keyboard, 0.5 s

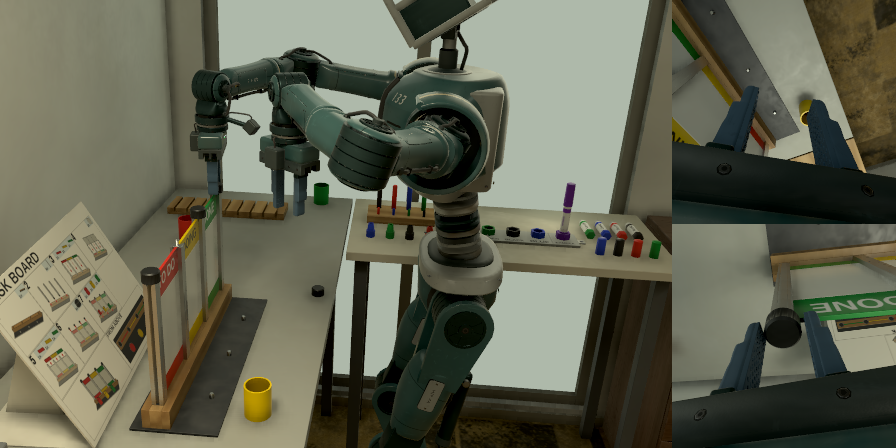R -241 479 1395, 0 100 1, 5 1 -100, 36. L -72 444 1196, 0 100 0, 72 0 -70, 44. Base. Camera 763, 1 37 93, 100 -3 0

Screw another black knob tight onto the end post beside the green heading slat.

R> q1 x12
